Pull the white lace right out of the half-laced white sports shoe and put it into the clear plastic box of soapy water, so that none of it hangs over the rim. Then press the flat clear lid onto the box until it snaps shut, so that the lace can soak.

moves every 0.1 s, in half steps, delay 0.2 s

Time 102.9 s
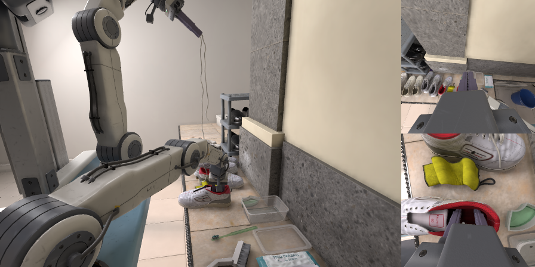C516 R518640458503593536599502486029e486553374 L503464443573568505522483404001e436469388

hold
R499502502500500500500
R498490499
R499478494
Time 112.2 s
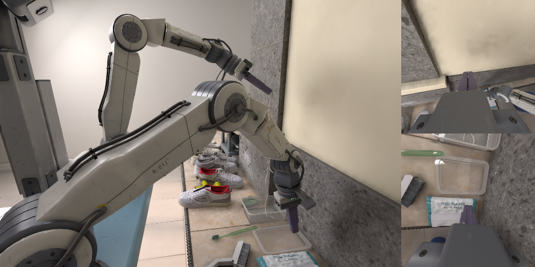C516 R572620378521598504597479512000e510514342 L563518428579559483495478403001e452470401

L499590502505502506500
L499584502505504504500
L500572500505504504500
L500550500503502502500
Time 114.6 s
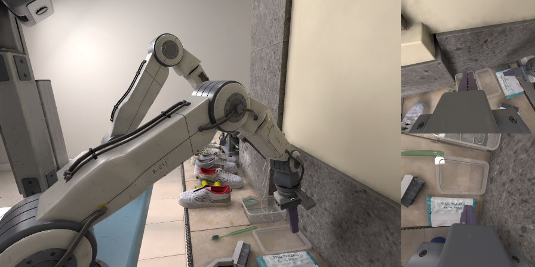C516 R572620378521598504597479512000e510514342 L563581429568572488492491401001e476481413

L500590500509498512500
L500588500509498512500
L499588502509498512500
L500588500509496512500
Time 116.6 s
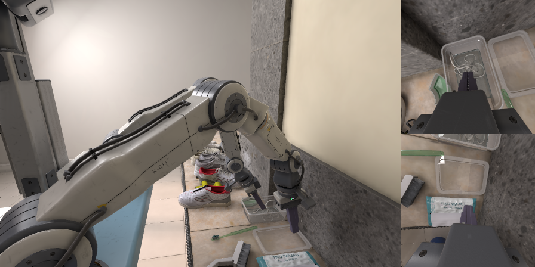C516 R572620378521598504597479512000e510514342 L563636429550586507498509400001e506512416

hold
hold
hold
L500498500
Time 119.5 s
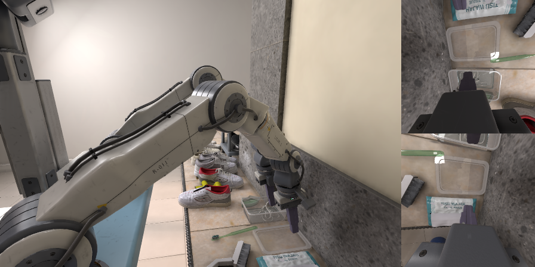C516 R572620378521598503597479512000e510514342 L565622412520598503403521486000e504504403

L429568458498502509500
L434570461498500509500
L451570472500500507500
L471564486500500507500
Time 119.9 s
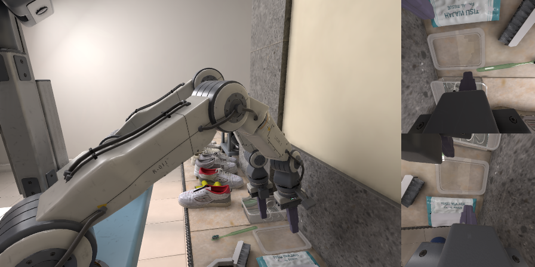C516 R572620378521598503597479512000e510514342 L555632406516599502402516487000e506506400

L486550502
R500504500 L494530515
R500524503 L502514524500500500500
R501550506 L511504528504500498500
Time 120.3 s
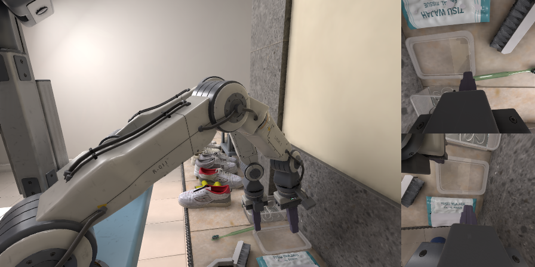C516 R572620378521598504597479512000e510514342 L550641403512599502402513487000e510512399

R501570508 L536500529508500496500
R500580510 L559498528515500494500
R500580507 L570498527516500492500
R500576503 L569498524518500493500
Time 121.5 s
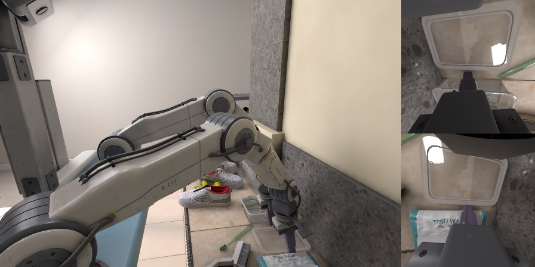C516 R572643379521598504597479512000e515531346 L567643413519597516403520490000e514521399

R499512502 L501504488487500498500
L502502487484500498500
R499512504 L502502484482500497500
R498510506 L503500482482500497500
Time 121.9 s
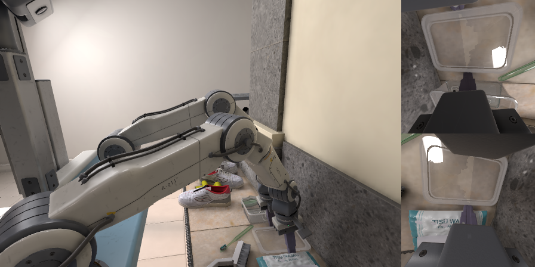C516 R572644379521598504597478512000e515531346 L567645412519597512403521489000e514522400

R498500506 L503490482
R498486506 L503476482
R497464508 L502454484
R500440510 L502438487
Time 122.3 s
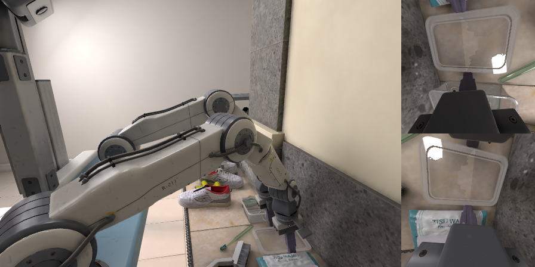C516 R572644378521598503597479512000e515531346 L567644411521598505403521487000e514521403

R500426513 L501428488
R499426512 L501430488
R499434512 L501438488
R499448512 L501452488
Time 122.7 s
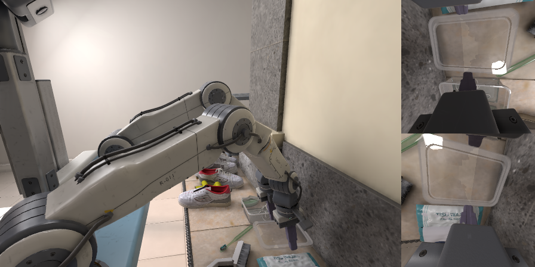C516 R572635378521598502597479512000e514526345 L567635411521598504403521487000e511515402

R499466512 L500470490
L500484490
hold
hold
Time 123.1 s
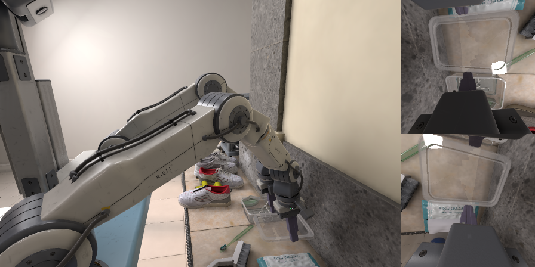C516 R572628378521598502597479512000e512520344 L568628411521598504403521487000e508509402

hold
R500494520 L500498497
R499492529 L498498506
R496492539504496498500 L495498516497498500500
R494490548 L494496525
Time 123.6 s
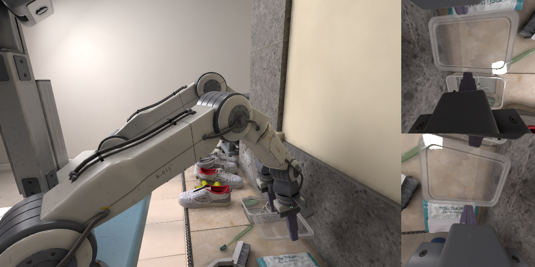C516 R572628378521598502597479512000e512519344 L567627411521598504403521487000e508509402

R494492558 L493498537497496500500
R493492570504496501500 L490498547
R493494580504494501500 L490500557497496500500
R492494588 L487502565497496500500
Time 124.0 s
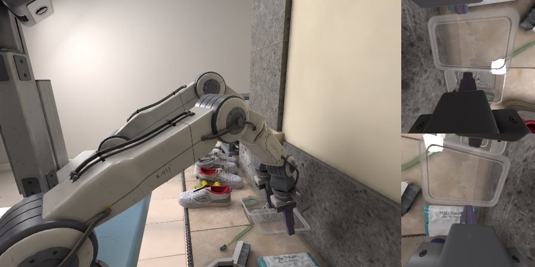C516 R571627384521598502597479513000e511521346 L566627417521598504403521486000e507508405

R491494593506494499500 L486502569497494500500
R490494594506494499500 L485504571
R489494592 L487502568
R489496586503496500500 L488502563497498500500
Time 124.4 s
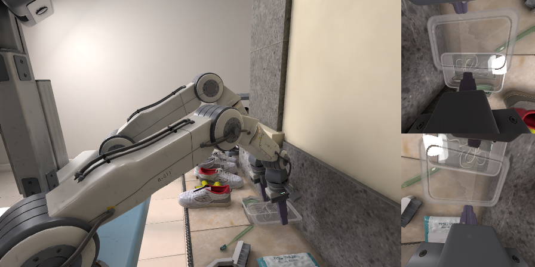C516 R570626395521598503596479516000e509527351 L564627428520598505404521483000e506509411

R490496574 L491502553
R490498564 L492502541
R492500551 L496504529
R492504541 L497506520
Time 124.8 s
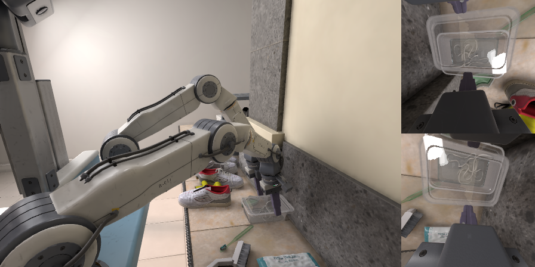C516 R569626407521598502596479518000e507536357 L562627439520598505404521482000e504510418

R493504532 L497508510
hold
hold
hold
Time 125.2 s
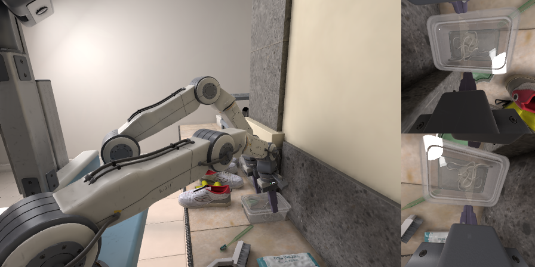C516 R568627411521598502596479518000e506543359 L562628444520598505404521481000e504511421

hold
R495498514 L499502492
R495500514 L500506493497502500500
R494504515506500499500 L500510493
R495508514 L500514493
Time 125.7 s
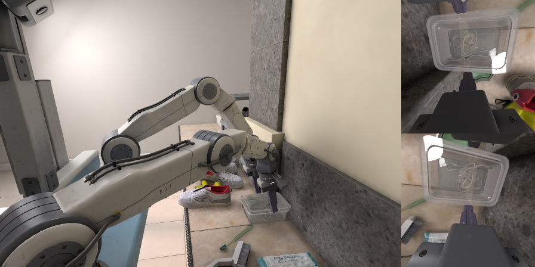C516 R568627412521598502596479518000e506544359 L562629444520598505404521481000e504512421

R495508514 L499514492497502500500
R498508513504500501500 L499512492
hold
hold
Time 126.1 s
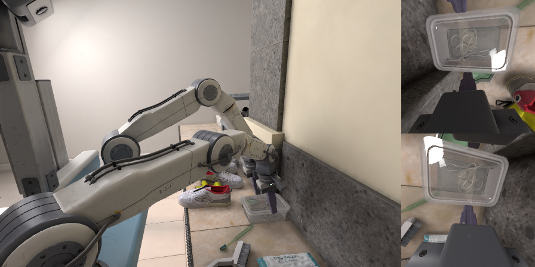C516 R568629412521598503596478517000e506544359 L562631445520598505404521482000e504513422

hold
hold
R496496512
hold
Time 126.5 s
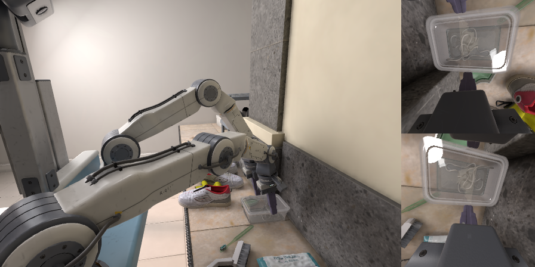C516 R568630412521598503596479517000e506545360 L562631445520598505404521482000e504513422

hold
R498498506 L501500496
R497498500 L500500503
R498496496 L500500507
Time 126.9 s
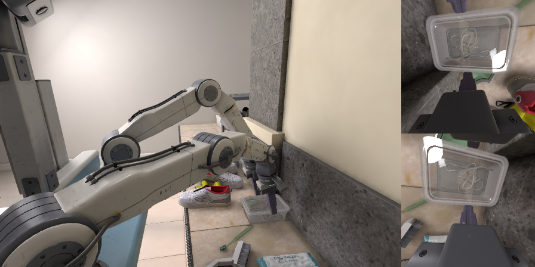C516 R568630412521598503596479517000e506545360 L562631445520598505404521482000e505513422

R499494492503502500500 L498498509498502499500
R496492489502508494500 L500486507498508499500
R492486494503514490500 L502476501498514499500
R488486506502512491500 L503474490500512500500
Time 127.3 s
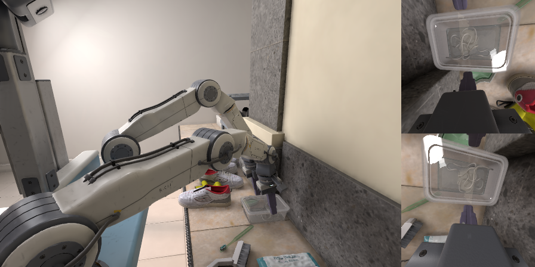C516 R568629411521598504596478516000e506542359 L562631446520598504404521483000e504514423

R490490520 L504482478
R493498527 L503494472
R495504526 L503504475
R499512519 L503512482
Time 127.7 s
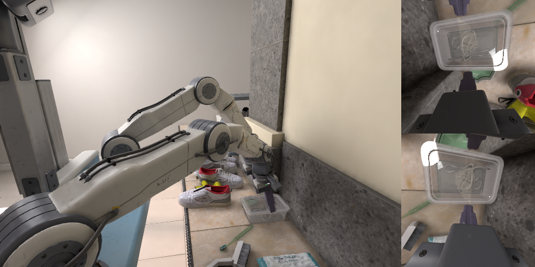C516 R566627412526597504596474511000e504537360 L562628445521598503403521488000e503512422

R498518509 L503518490
R499516504
hold
L498506499
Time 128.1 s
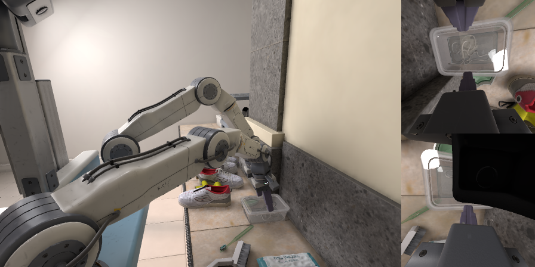C516 R566629415526597504596474510000e504542361 L562629441521598503403521489000e504512420

hold
hold
R499510502 L498510499
R499512502 L498514499
R499516502 L498516499
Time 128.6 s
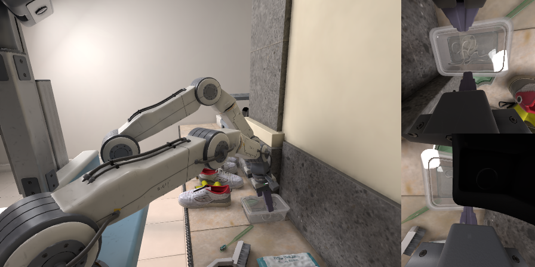C516 R566629415526596504596474510000e504542361 L563629441521598503403521489000e504512420

R499518502 L498518499
R499522502 L498522499
R499524502 L498524499
R499526502500500500500
hold
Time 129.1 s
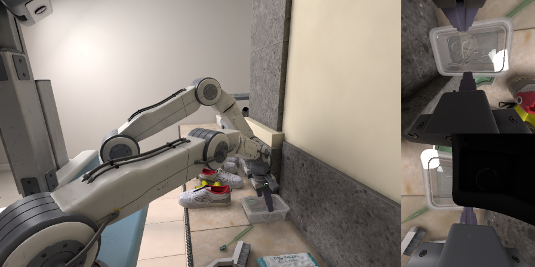C516 R566629415526596504596474510000e504543362 L562630441521598503403521489000e505512420

hold
hold
R499500502 L498502499
R497476500 L498478499499500502510
R486456489501500498500 L492450501498498499507
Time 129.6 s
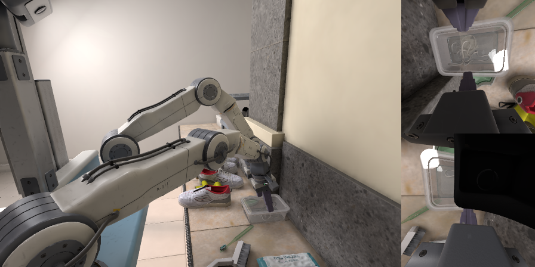C516 R566629415526596503596473511000e504543362 L562630441521598503403521489000e505513421

R468440476502498497500 L481426506498494496518
R443450456501498496500 L460416513493486492500
R421472439501496496500 L440420518490480490516
R403488423501496496500 L422418522490474487500
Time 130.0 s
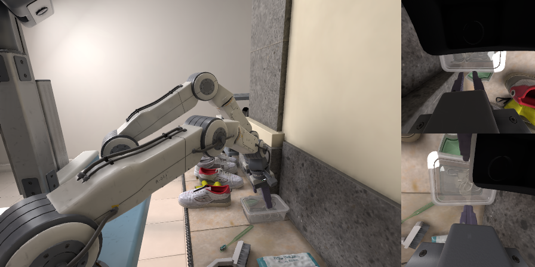C516 R563623413527596504596473511000e502534361 L561622442522598502403522487021e502508420

R391494415501496496500 L412416525488470486516
R385502410499496494500 L407414525486468485500
R382508410499496494500 L405414527486468485507
R386522416 L416426523488472486500
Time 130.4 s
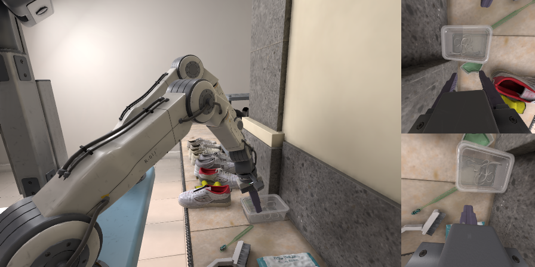C516 R548620402530595505594469513000e496513357 L548609445529596500408527471053e490495421

R392534425501498498500 L431440519491478488500
R403546433500498500500 L456462512495486494500
R413552443 L477478508
R426552452 L490492503498496499500
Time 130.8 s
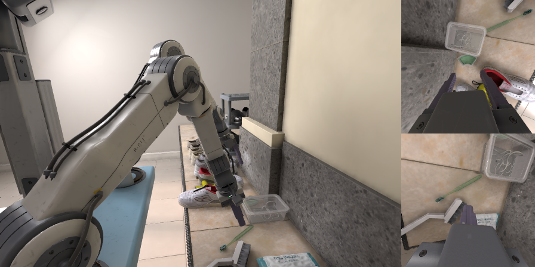C516 R531624388533594506593466514000e488502353 L536597449536593499416532456060e475483420

R437548461
R456534472
R475520484
hold
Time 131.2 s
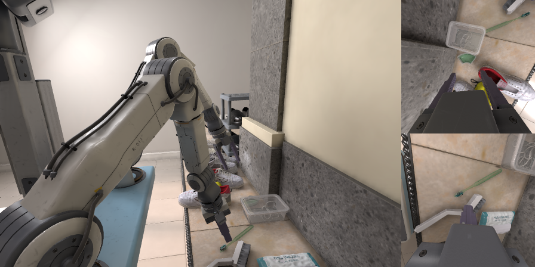C516 R519632381533594506593467515000e485502356 L534595449537593499417532454060e472481419

hold
hold
hold
R500518500
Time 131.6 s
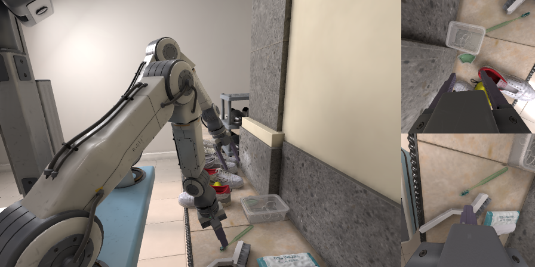C516 R517633379533594506593467515000e484503357 L533595449537593499417532454060e472481419

R500536500
R500552500
R499556502
R498546509
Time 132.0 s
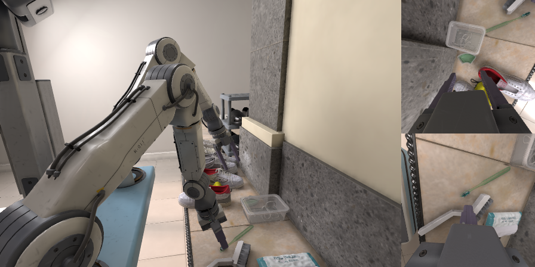C516 R517637379533594506593467515000e485505358 L533595449537593499417532454060e472481419

R495532516
R493518522
R491508528
R492502531
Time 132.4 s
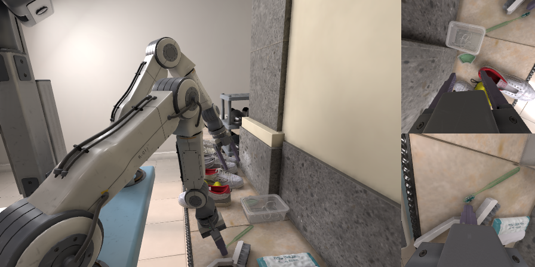C516 R516644381533594506593467515000e487512362 L534595449537593499417532454060e472481419

R492500531
R492500531
R490500530
R490500530
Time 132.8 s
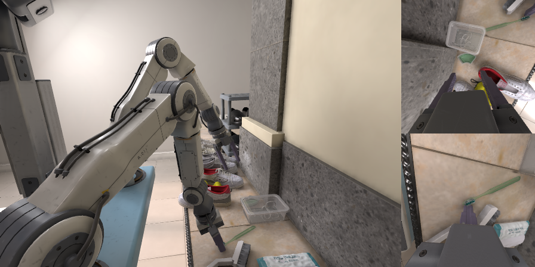C516 R515644386533594506593467515000e485514364 L534595449537593499417532454060e472481419

R491500528
R492500531
R493498527
R493490512
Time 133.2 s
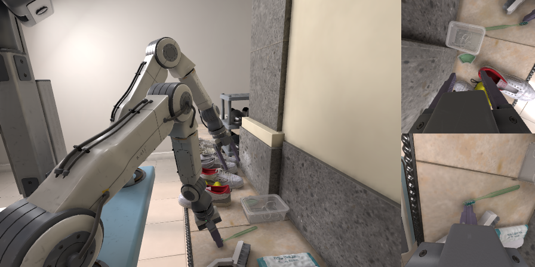C516 R514645390533594506593467515000e483515366 L533595449537593499417532454060e472481419

R496480495
R497460483
R499442477500502500510
R504424468503504500509
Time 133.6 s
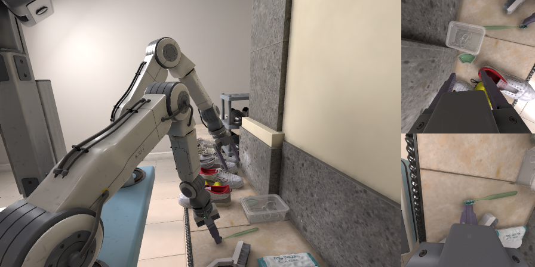C516 R513643392533594506593467515000e481514366 L533595449537593499417532454060e472481419

R510412453504510498524
R518406436507516498500
R524404423508520496529
R529406414508524496500
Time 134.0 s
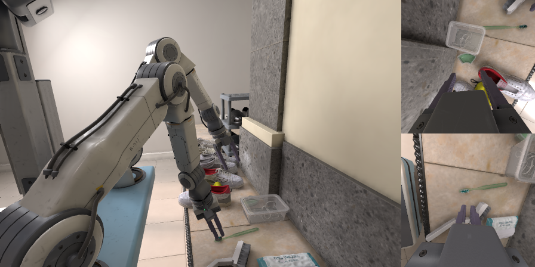C516 R514630387534594506593466511023e480504360 L534595449537593499417532454060e472481419

R528406411509524494514
R527410413508524493500
R526414417506524495507
R524428431504520495500
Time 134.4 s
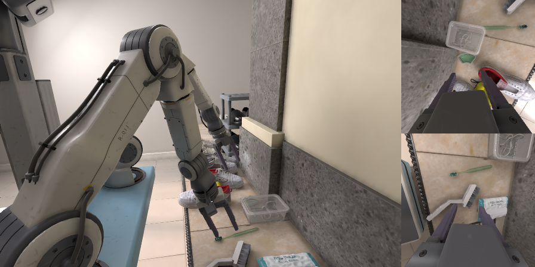C516 R518615373537593507593463498053e479490346 L534595449537593499417532454060e472481419

R519444444504516495500
R511466466502510497500
hold
R502494494
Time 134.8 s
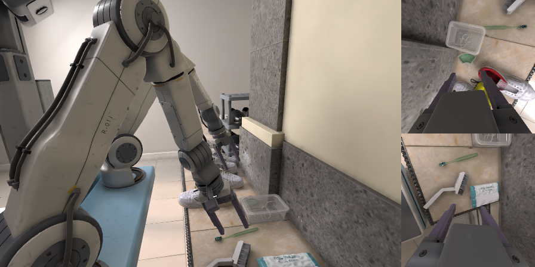C516 R522603362540591506591461487060e476481333 L534595449537593499417532454060e472481419

hold
hold
hold
hold
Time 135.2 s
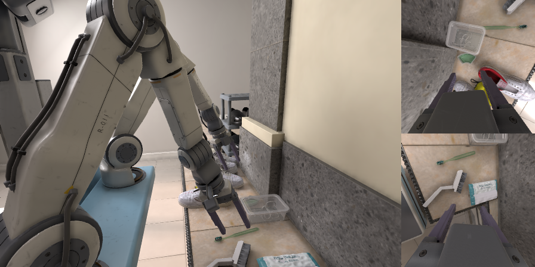C516 R522602361540591505591461485060e475479331 L534595449537593499417532454060e472481419

hold
hold
hold
hold
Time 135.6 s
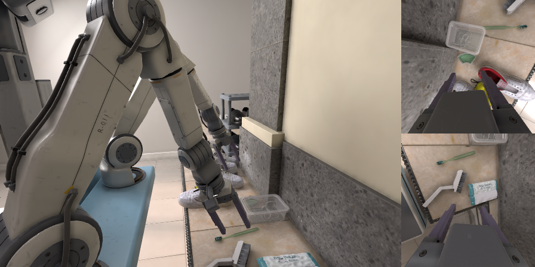C516 R522602361540591505591461485060e475479331 L534595449537593499417532454060e472481419

hold
hold
hold
hold
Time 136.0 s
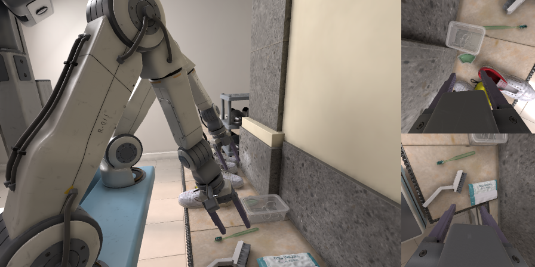C516 R522602361540591505591461485060e475479331 L534595449537593499417532454060e472481419

done
